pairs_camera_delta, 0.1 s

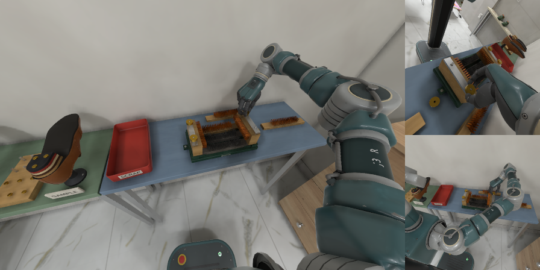R 195 -104 599, 0 67 74, -77 48 -43, 21, tips 15 28 124, 24 63 125, 6 64 125, -10 43 56, -22 42 51. Base. Camera 1299, 0 -66 -75

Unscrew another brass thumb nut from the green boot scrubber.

position x=+0 y=+0 z=-1 rotation rx=+0.2 ry=+7.4 rz=+7.6 grip=-1 thumb thumb_x=-1 thumb_y=-1 thumb_z=+0 index index_x=+0 index_y=+1 index_z=+0 ring ring_x=+0 ring_y=-1 ring_z=+0 little little_x=+0 little_y=+0 little_z=+0 | base forward=+0 left=+0 turn_left=+0.0
